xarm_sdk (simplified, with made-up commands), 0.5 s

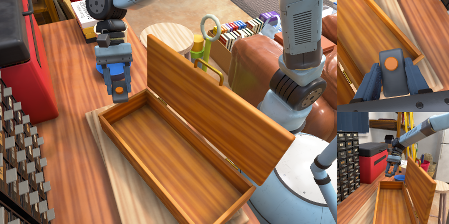R 417 541 176, -51 26 -82, 45 89 0, 43. Camera -71 746 671, 51 -40 -76, -61 -79 1
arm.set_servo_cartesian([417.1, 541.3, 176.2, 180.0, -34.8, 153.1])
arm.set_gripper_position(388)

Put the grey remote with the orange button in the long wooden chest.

arm.set_servo_cartesian([349.6, 534.7, 165.5, 180.3, -34.7, 174.7])
arm.set_gripper_position(328)
